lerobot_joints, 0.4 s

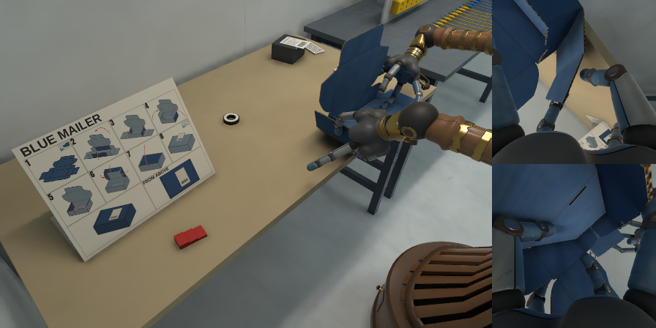R joints 39 12 -36 67 64 -88 -103, 583 -104 61, -1 84 -54, 1 54 84, 65, tips 0 -55 176, 122 -1 172, 0 30 179, -69 -1 178. L joints -9 -27 11 113 25 -45 -12, 519 217 95, 67 -24 -70, -73 -5 -68, 38, tips 0 28 179, 145 0 158, -1 -29 179, -146 0 157. Torso joints 579. Base. Camera 129 984 748, 54 -51 -68, -69 -72 -1
{"right_j1.pos": 38.6, "right_j2.pos": 11.9, "right_j3.pos": -35.6, "right_j4.pos": 67.4, "right_j5.pos": 63.8, "right_j6.pos": -87.7, "right_j7.pos": -102.7, "right_grip.pos": 33, "right_thumb_x.pos": 0.0, "right_thumb_y.pos": -55.0, "right_thumb_z.pos": 176.5, "right_index_x.pos": 122.3, "right_index_y.pos": -0.9, "right_index_z.pos": 171.5, "right_middle_x.pos": 0.0, "right_middle_y.pos": 30.0, "right_middle_z.pos": 178.7, "right_ring_x.pos": -68.6, "right_ring_y.pos": -0.5, "right_ring_z.pos": 178.3, "left_j1.pos": -9.4, "left_j2.pos": -26.6, "left_j3.pos": 10.9, "left_j4.pos": 113.0, "left_j5.pos": 24.9, "left_j6.pos": -45.0, "left_j7.pos": -12.1, "left_grip.pos": 19, "left_thumb_x.pos": 0.0, "left_thumb_y.pos": 28.3, "left_thumb_z.pos": 179.4, "left_index_x.pos": 144.8, "left_index_y.pos": 0.2, "left_index_z.pos": 158.5, "left_middle_x.pos": -1.2, "left_middle_y.pos": -29.1, "left_middle_z.pos": 179.2, "left_ring_x.pos": -146.5, "left_ring_y.pos": -0.3, "left_ring_z.pos": 157.2, "t1.pos": 578.9, "forward.pos": 0.0, "left.pos": 0.0, "turn_left.pos": 0.0}

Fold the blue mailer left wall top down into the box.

{"right_j1.pos": 38.2, "right_j2.pos": 12.4, "right_j3.pos": -35.6, "right_j4.pos": 65.5, "right_j5.pos": 64.9, "right_j6.pos": -87.5, "right_j7.pos": -104.1, "right_grip.pos": 45, "right_thumb_x.pos": 0.0, "right_thumb_y.pos": -79.1, "right_thumb_z.pos": 179.2, "right_index_x.pos": 120.1, "right_index_y.pos": -2.1, "right_index_z.pos": 172.7, "right_middle_x.pos": 0.0, "right_middle_y.pos": 29.8, "right_middle_z.pos": 178.7, "right_ring_x.pos": -59.5, "right_ring_y.pos": -0.2, "right_ring_z.pos": 177.5, "left_j1.pos": -15.3, "left_j2.pos": -27.0, "left_j3.pos": 11.4, "left_j4.pos": 114.1, "left_j5.pos": 20.9, "left_j6.pos": -44.9, "left_j7.pos": -22.8, "left_grip.pos": 18, "left_thumb_x.pos": 0.0, "left_thumb_y.pos": 28.7, "left_thumb_z.pos": 179.7, "left_index_x.pos": 145.9, "left_index_y.pos": 0.2, "left_index_z.pos": 157.4, "left_middle_x.pos": 1.3, "left_middle_y.pos": -28.1, "left_middle_z.pos": 179.0, "left_ring_x.pos": -146.4, "left_ring_y.pos": -0.3, "left_ring_z.pos": 157.3, "t1.pos": 578.1, "forward.pos": -0.1, "left.pos": 0.1, "turn_left.pos": 0.0}
